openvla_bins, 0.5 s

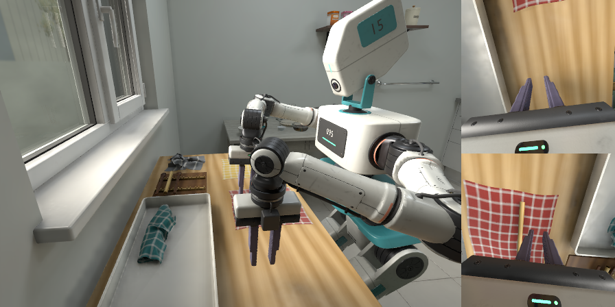R 52 136 838, -5 93 37, -99 -1 -11, 24. L 73 238 563, 0 90 44, 100 -5 8, 31. Base. Camera 485, -1 -94 -34

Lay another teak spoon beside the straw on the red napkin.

64 105 179 123 121 144 47 128 128 128 128 128 128 62 128 128 128
